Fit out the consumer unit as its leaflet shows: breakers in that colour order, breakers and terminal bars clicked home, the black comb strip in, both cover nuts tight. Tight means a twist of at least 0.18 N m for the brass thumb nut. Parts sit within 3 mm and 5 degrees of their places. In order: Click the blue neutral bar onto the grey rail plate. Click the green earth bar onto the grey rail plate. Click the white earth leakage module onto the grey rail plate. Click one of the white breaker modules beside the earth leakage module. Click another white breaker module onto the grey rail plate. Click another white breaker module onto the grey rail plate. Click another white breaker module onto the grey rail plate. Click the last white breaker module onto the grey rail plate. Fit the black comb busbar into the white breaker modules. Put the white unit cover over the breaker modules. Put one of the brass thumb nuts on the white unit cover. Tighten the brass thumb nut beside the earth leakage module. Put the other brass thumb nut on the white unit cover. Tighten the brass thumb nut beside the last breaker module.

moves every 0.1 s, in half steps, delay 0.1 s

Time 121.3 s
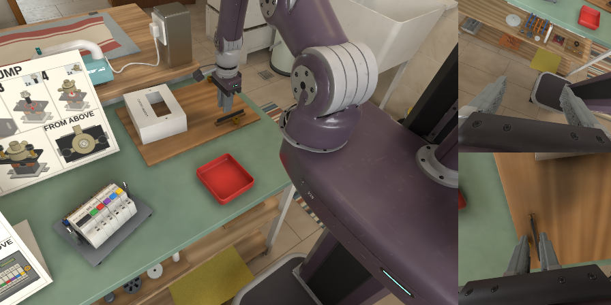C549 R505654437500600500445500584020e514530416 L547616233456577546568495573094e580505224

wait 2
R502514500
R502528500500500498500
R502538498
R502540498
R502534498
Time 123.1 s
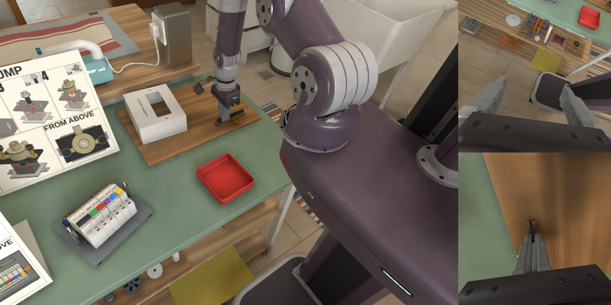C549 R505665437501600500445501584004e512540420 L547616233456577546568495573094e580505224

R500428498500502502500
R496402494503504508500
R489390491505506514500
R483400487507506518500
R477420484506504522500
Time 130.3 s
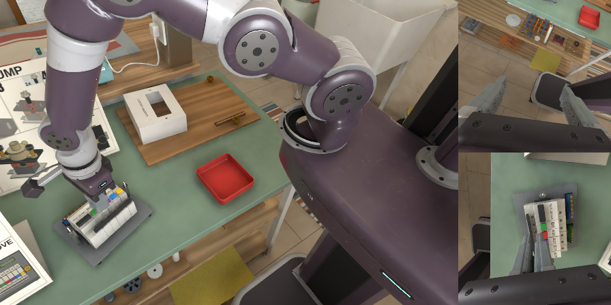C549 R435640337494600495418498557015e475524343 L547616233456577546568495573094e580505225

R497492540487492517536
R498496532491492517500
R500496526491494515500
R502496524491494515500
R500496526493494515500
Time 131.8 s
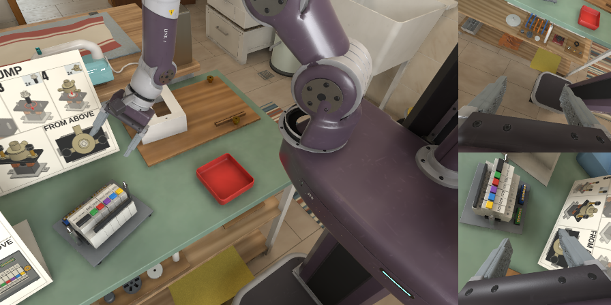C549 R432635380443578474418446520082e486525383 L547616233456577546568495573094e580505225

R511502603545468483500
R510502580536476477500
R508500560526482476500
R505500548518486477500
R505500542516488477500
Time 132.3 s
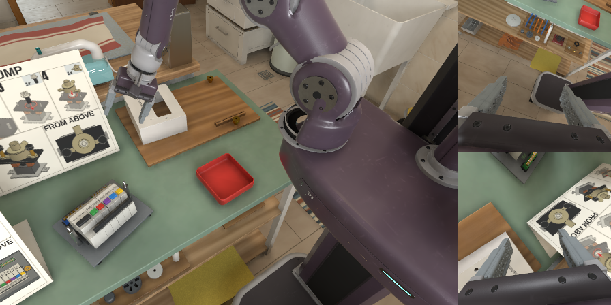C549 R435636405457590488413456479082e489525390 L547616233456577546568495573094e580505225

R507500542514488477500
R510500549514486473500
R511506571514482465500
R514514587513480459500
R514530579512484465500
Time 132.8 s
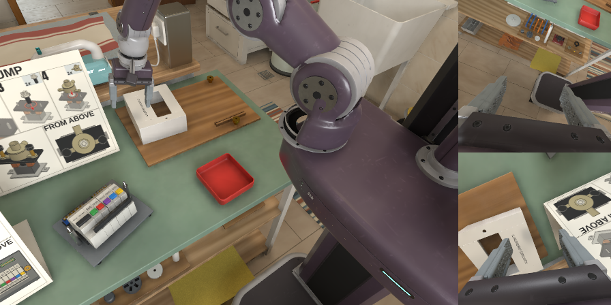C549 R437637419482598495409481462082e485530393 L547616233456577546568495573094e580505225

R508538554509488479500
R504526526503492492500
hold
hold
R500498498502500500500
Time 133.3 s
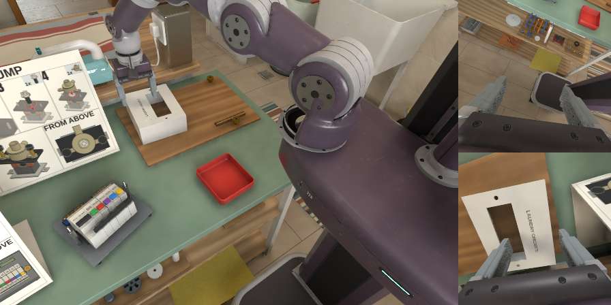C549 R438644432500600499412500453082e482545398 L547616233456577546568495573094e580505225

hold
hold
hold
R502496498
R504506496
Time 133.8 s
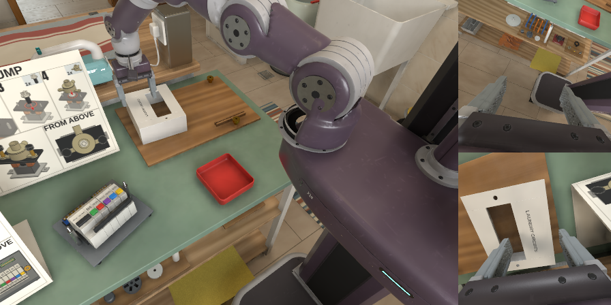C549 R438644431500600500412500453082e482545397 L547616233456577546568495573094e580505225

R504528496502500502500
R502540496
R502538498
R502524498
R502508500
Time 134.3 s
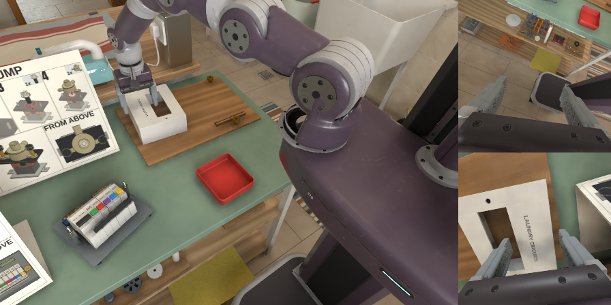C549 R438651431500600500412500453082e481550398 L547616233456577546568495573094e580505225

hold
hold
R502498500500500500460
R502498500500500500460
R502498500500500500460
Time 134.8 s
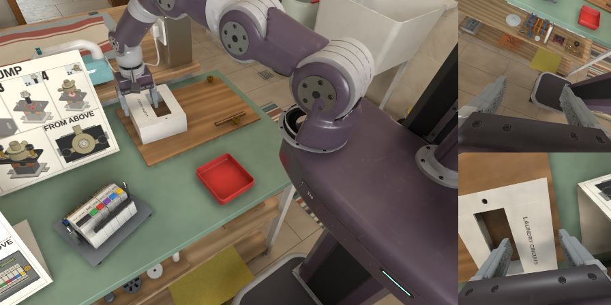C549 R438653431500600501412500453073e481551398 L547616233456577546568495573094e580505225

R502496498500500500490
R502496498500500500490
R502496500500500500490
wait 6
R504494498
hold
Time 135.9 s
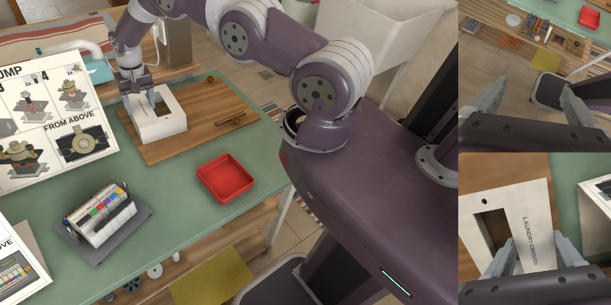C549 R438653431500600500412500453064e481551398 L547616233456577546568495573094e580505225

hold
hold
R507468485500506502500
R512440467498512506500
R519430434497518516500
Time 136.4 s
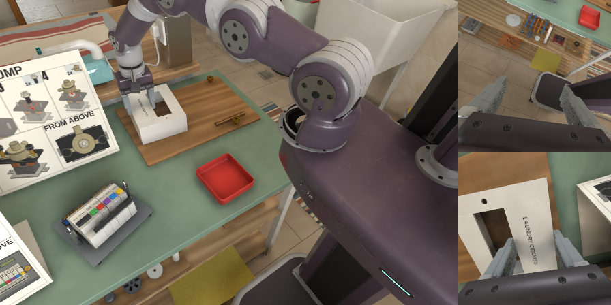C549 R439651429499600500411499455064e481547397 L547616233456577546568495573094e580505225

R525436408494526525500
R527450404488530527500
R526462412486528525500
R521472430485526519500
R520478438487524515500
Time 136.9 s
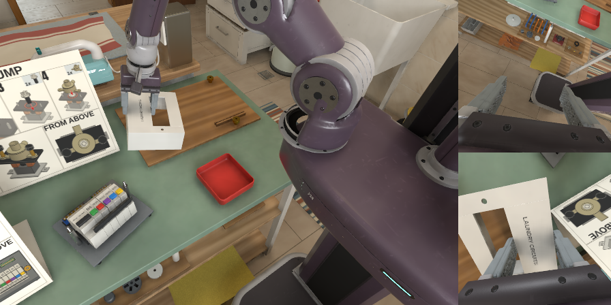C549 R444636408476597496406476477064e488522389 L547616233456577546568495573094e580505225

R517478433485524511500e510468477 Le500500502
R514474421480526507500
R505468401478530502500
R496468388476534496500
R485472399479530491500
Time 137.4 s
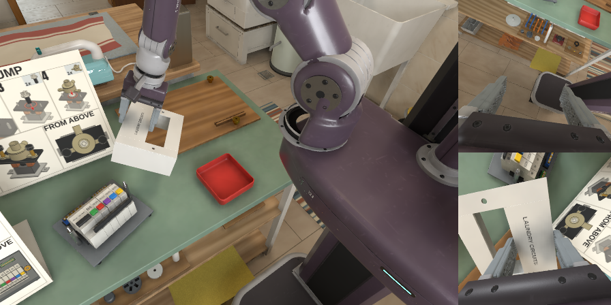C549 R446630388466593489406466507064e491513380 L547616233456577546568495573094e580506225

R476478422483524489500e494490470 Le497498492
R474484444489518487500
R475488456495514486500
R475490464497514488500
R476490468499514488500
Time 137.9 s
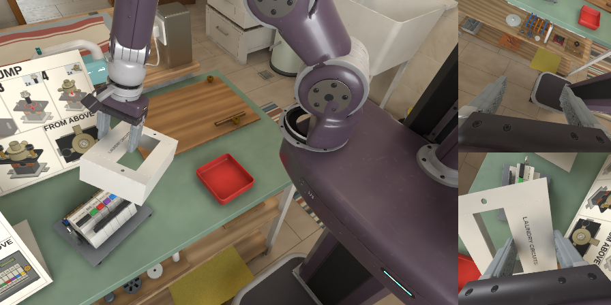C549 R440625368473595484407479531064e488509367 L547616233456577546568495573094e580505224

R474490470501514486500
R468490468503516484500
R459490463505518482500
R449492458509520479500
R436498446512522477500
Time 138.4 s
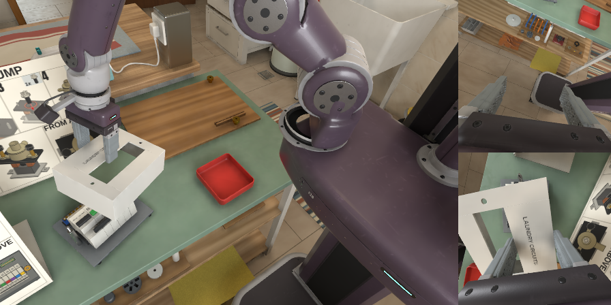C549 R431623358485598489411492544064e483512358 L547616233456577546568495573094e580505224

R428506441515522481500
R445524454511518489500
R470538474506512496500
R489528491500506500500
hold
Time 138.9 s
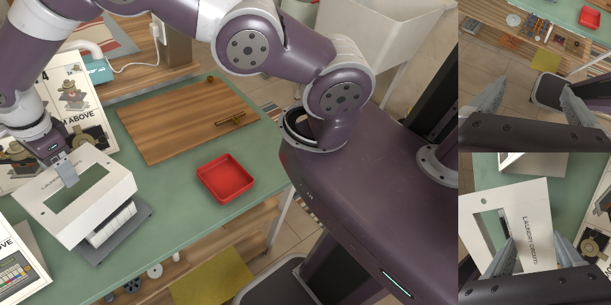C549 R416628346500600501419500559064e472529347 L547616233456577546568495573094e580505224

hold
hold
R513508515500502498500
R522526528
R518550525
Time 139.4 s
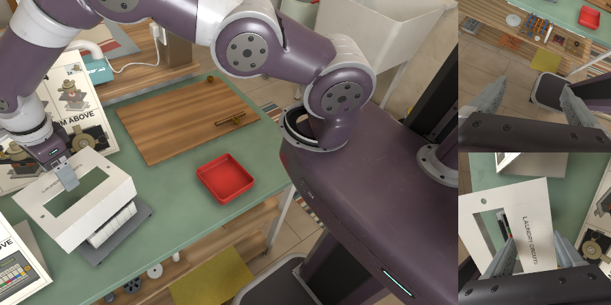C549 R417631347500600500420500560064e471530348 L547616233456577546568495573094e580505224

R509570511
R502566502
R502550500
R504524500
R504504500
